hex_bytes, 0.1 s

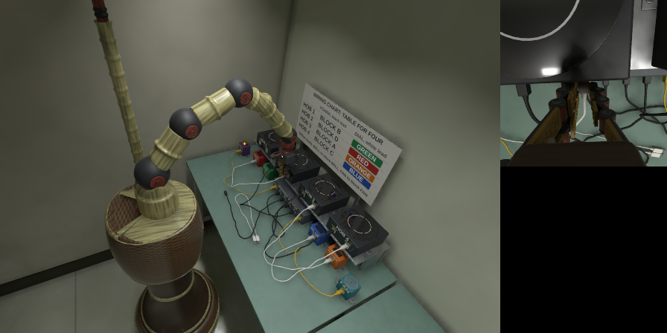R 259 992 1091, 7 100 4, 43 1 -90, 15. Base. Camera 1164, 4 65 76, 100 -7 0

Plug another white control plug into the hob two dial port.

7FB8017FD8008008009EC800800800
